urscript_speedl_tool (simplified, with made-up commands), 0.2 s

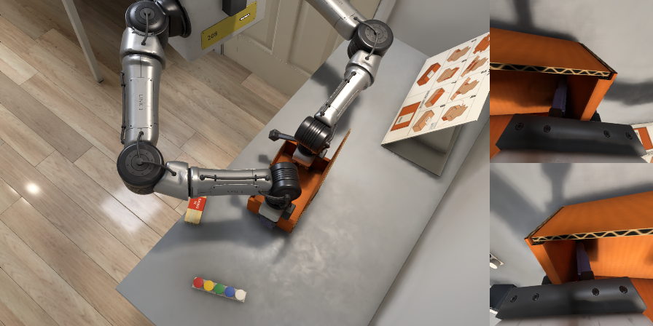R 125 1011 370, -10 98 -16, 50 19 85, 18. L 236 1011 558, 9 98 16, 50 -18 85, 18. Base. Camera 1893, 5 88 47, 100 -6 0

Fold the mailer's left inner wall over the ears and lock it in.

right: speedl(in_tool([-0.002, 0.001, -0.003, 0.02, -0.02, 0.04]), a=5)
right: rq_move(162)
left: speedl(in_tool([0.001, -0.002, -0.002, 0.03, -0.02, -0.01]), a=5)
left: rq_move(163)
set_base([0.000, 0.000, 0.00])
